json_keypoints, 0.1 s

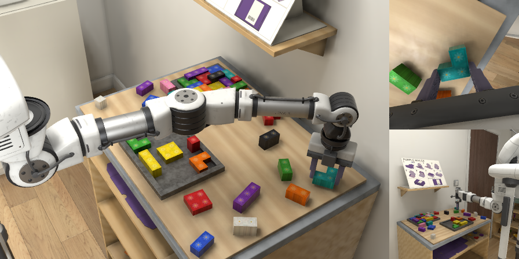R 903 -252 46, 0 0 -100, 57 -82 0, 54. Base. Camera 148 -792 953, 41 64 -65, 84 -54 0
{"arm": {"points": [903.1, -251.8, 166.2, 882.0, -221.8, 46.0, 924.1, -282.8, 46.3]}, "base": [0.0, 0.0, 0.000]}

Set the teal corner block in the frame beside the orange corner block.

{"arm": {"points": [887.3, -239.1, 192.5, 870.3, -213.1, 72.3, 904.1, -266.1, 72.6]}, "base": [-0.2, 0.2, 0.000]}
